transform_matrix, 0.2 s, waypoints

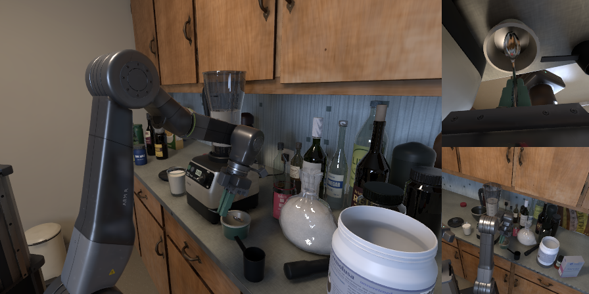R 269 320 92, -32 -23 -92, 58 -81 0, 6. Camera 384 -287 450, -18 95 -25, 98 18 -3
matrix: 0.745 0.585 -0.321 0.269 0.538 -0.811 -0.230 0.320 -0.395 -0.002 -0.919 0.092; gripper: 0.006

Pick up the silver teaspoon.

matrix: 0.713 0.598 -0.366 0.271 0.534 -0.802 -0.269 0.320 -0.454 -0.004 -0.891 0.074; gripper: 0.004
